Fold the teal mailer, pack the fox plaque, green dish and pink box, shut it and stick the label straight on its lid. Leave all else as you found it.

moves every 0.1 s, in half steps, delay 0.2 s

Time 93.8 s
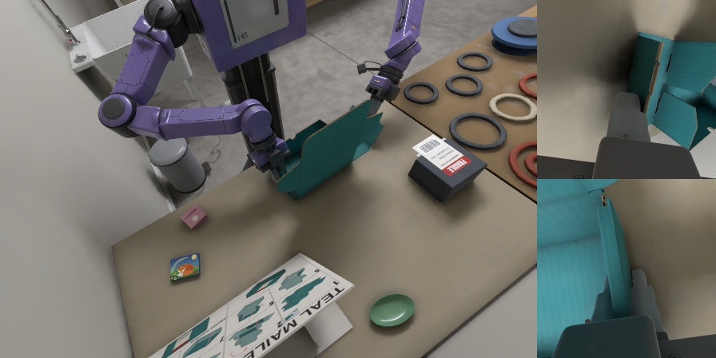C556 R489656345527588460417500444013e392597370 L553651393452570447441430460000e600588496

L476472481
L476458481e501498489
L471452478
L468452476500500500500
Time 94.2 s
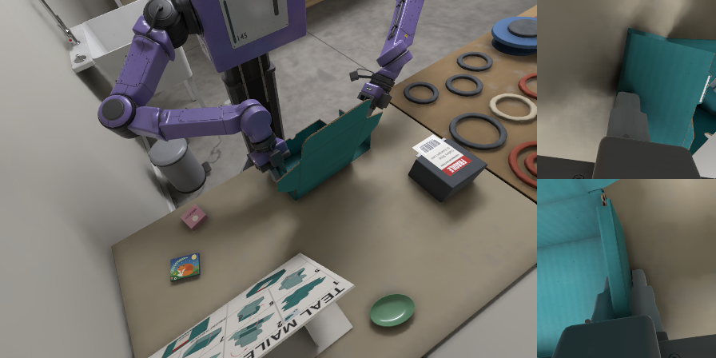C556 R489656345526588460417500444013e392597370 L547651389452570447441429460000e600589493

L463456471
L458462468500500500516
R504516497 L458480468
L456494467500500500533
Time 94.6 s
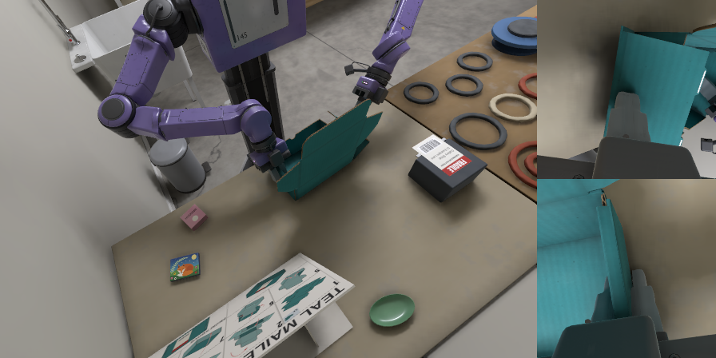C556 R489656345527588460417500444013e392597370 L541643385451570447441429460000e600588488

L449504464e491522450
L441510457503500499507
L444516461510500490500
L454526466516500479506
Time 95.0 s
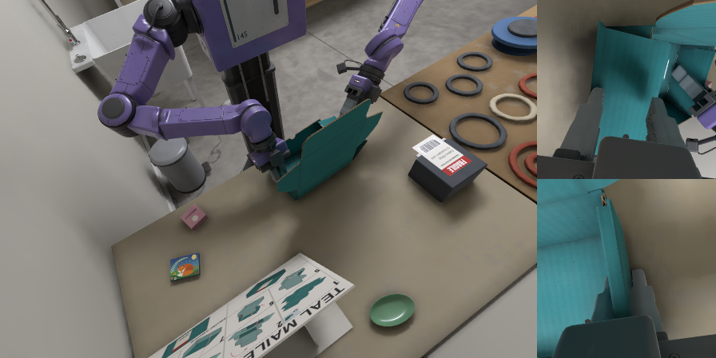C556 R489656345527588460417500444013e392597370 L535638380452570447441430460049e599589481

R504516497 L469536477522500471500
L477540483524500468504
L483542486524500468500
R504516497 L486542488524500468500e472492426
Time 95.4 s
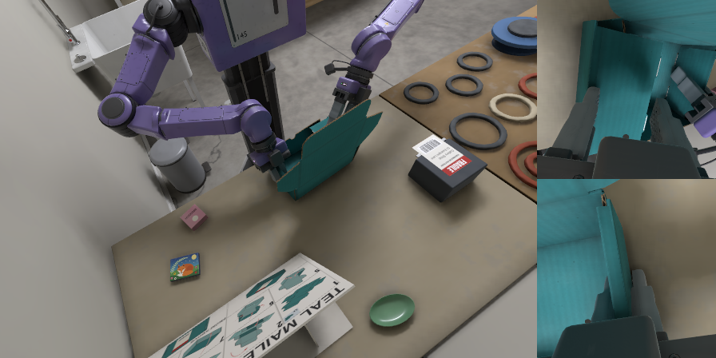C556 R489656345527588460417500444013e392597370 L529637377464581455431444454053e597586467

L488544489521500468500e466494427
L491546488520500467500e464494431
L493552487514498466500e463496437
Re499514506 L499558486506496464497e462502443
